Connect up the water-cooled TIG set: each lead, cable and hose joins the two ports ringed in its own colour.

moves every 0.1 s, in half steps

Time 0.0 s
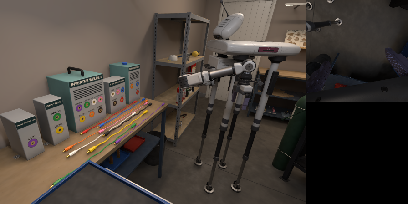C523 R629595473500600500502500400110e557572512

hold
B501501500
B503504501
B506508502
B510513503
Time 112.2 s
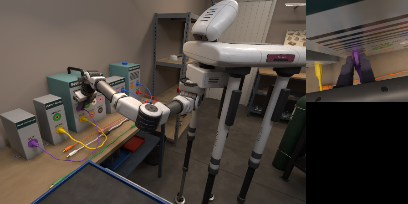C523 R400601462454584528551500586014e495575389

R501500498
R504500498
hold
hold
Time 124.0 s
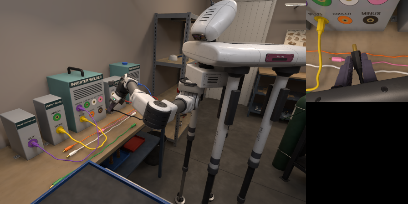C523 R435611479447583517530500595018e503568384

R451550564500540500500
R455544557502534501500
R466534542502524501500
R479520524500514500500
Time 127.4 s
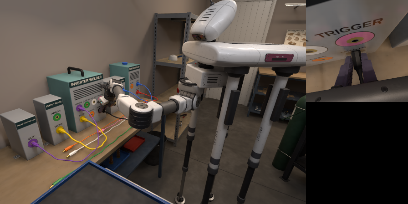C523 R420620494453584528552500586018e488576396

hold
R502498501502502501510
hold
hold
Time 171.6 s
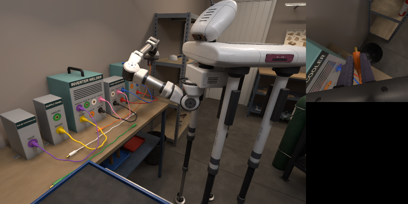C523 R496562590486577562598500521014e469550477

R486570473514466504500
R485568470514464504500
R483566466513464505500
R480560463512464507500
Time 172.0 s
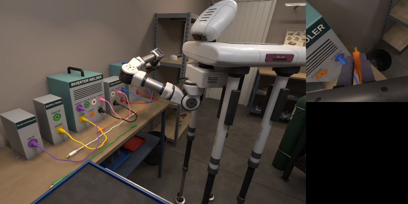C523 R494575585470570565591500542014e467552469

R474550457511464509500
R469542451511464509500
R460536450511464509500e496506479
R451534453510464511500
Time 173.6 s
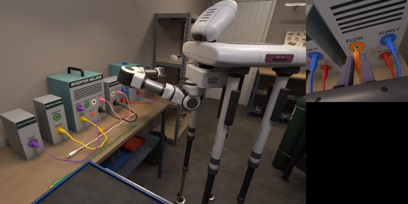C523 R473594565426550544551500586014e466554463

R495514504489498479500
R492520505484498472500
R493520503483496469500
R495518504485496470500
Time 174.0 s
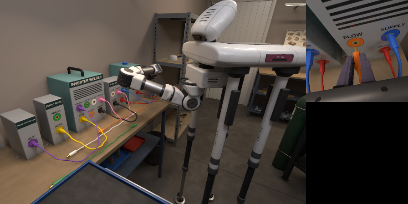C523 R471598566436567536549500587014e465556464

R495516504487498476500
R496510502492500486500
hold
hold
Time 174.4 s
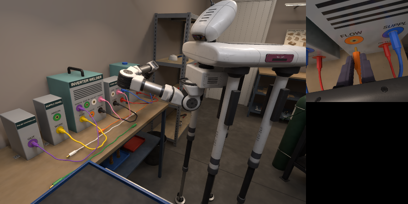C523 R471600566444576531549500587014e465558465

R491498504500500500500
R483498509
R482498510
R485500510
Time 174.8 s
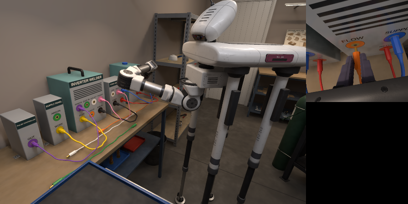C523 R468600567444577531549500587014e465559465

R487500506
R490500506
R491500504
hold
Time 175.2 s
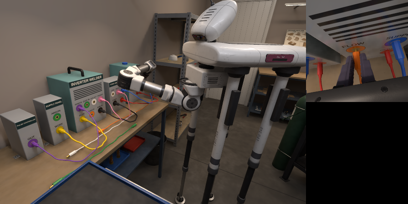C523 R466600569444577531549500587014e465559466

hold
R490500506
R486500508
R480502509
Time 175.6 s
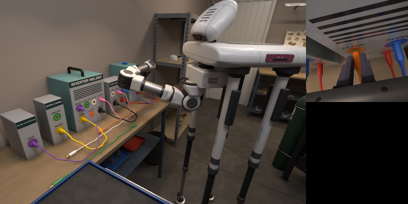C523 R465600569445577531549500587014e465559466

R477502512
R477502512
R473502514
R473502514
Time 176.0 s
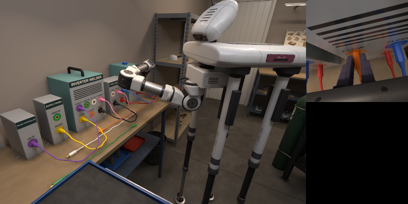C523 R465600570446579530550501587014e465559466

hold
hold
R488502505
R499502497
R502502497
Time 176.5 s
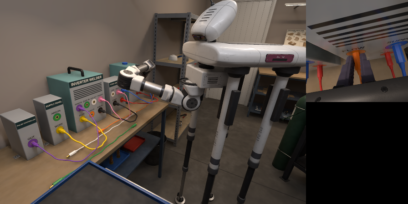C523 R465600570445577531549500587014e465559466

hold
hold
R500500500500500500500
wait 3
R501500498500500500510
hold
hold
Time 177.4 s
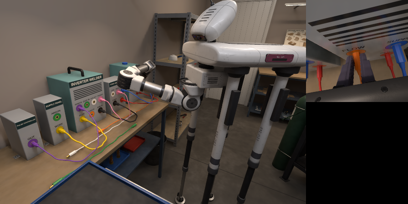C523 R465600570444576532549499587014e465559466

hold
hold
hold
hold
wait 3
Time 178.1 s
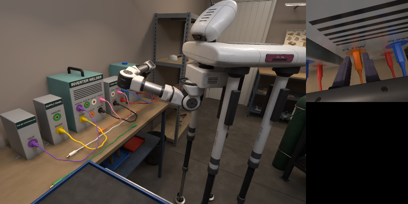C523 R465600570444576532549500587024e465559466

R499500502498498499500
hold
hold
hold
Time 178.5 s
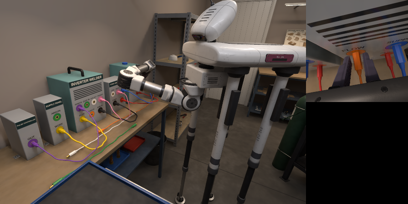C523 R465600570444577531548500588024e465559466

R506484494500500500503
R513470487
R515460463500492500500
R513460435500484500500
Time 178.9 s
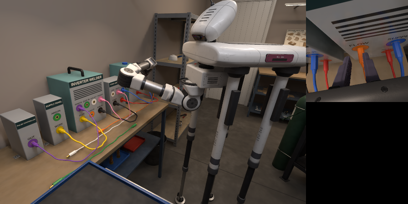C523 R467594564443577529545500589027e466556464

R509468410498476499503
R506480396499472497500
R503486390499470497500
R500488386498468499500
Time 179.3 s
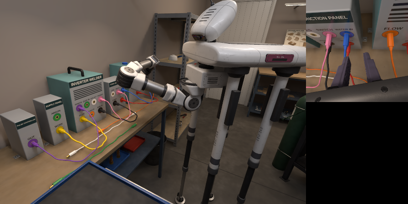C523 R468589545440577519529499596027e467552451

R493492386497466498500e511498427
R482498389498466496500e523486418
R470506394499468497500e535474409
R462512396499468497500
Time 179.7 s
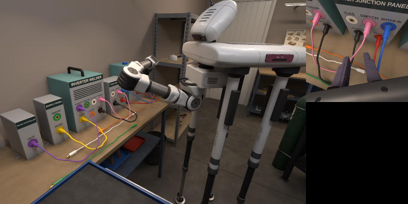C523 R464589519438578502503500600027e472549433

R454518401499468497500
R448524404499468497500
R447524406499470497500
R448522407499470497500
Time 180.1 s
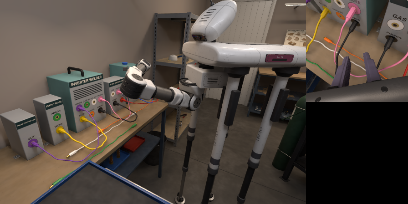C523 R452594498441580488480500598027e479552416

R448522407500470500500
R447524408500470500500e544488445
R447524408501470498500e546482453
R449526409501468498500
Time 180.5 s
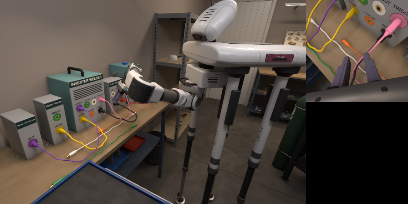C523 R441599478446581476458500591027e487552404

R450542419501466498500
R454560433501466498500
R464578458499466497500
R476588481501468498500
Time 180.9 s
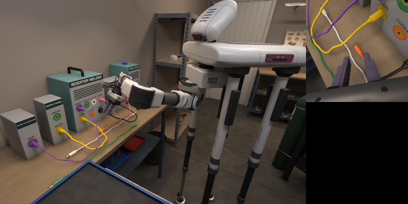C523 R432613466456582464437500578027e488557400

R486574496500476500500
R493550500500486500500e482510519
R498524503500494500500e491498511
Re497496505
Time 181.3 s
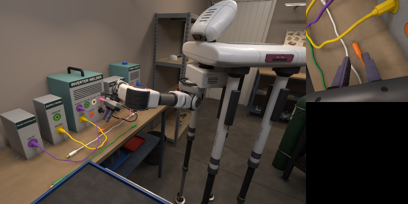C523 R431622466459582460430500571027e484561404

hold
hold
hold
R493508491500492500500
R486520485500484500500
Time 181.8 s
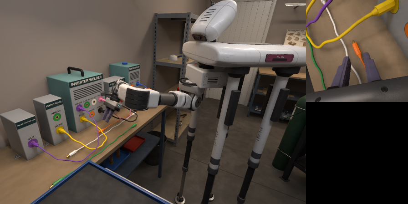C523 R431622466459582460430500571027e483561404

R478532475500476500500
R475538471498472499500e486506515
R479540476498478499500e489492519
R487536487500486500500e490494517
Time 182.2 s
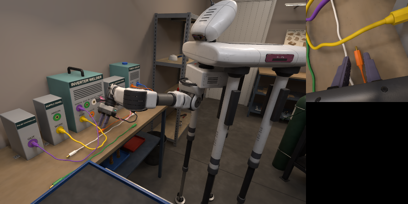C523 R425631460468582453418500557027e481562407

R494530494e493506508
R499524497500498500500e496514500
Re497508501
hold
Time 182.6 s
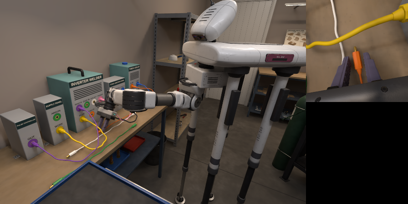C523 R425636459469582452416500554027e480564408

R501500503
hold
R500500500
hold
hold
